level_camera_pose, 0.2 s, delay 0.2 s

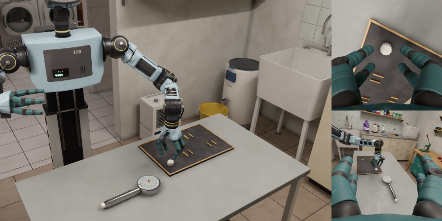R -405 532 1009, 96 7 27, 28 -18 -94, 112, tips 19 -66 131, 19 66 131, -19 66 131, -19 -66 131. L 47 857 1193, 0 100 -1, -87 0 50, 44, tips 18 30 131, 19 -30 131, -19 -30 131, -19 30 131. Base. Camera 932, 2 48 88, 100 -3 0
R399633502596507527528482406112t500500500i500500500m500500500r500500500 L512714548500600499413500550044t500500500i500500500m500500500r500500500 B500500500

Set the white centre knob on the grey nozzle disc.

L515716553500600500410500544046t500501500i500499500m500499500r500501500
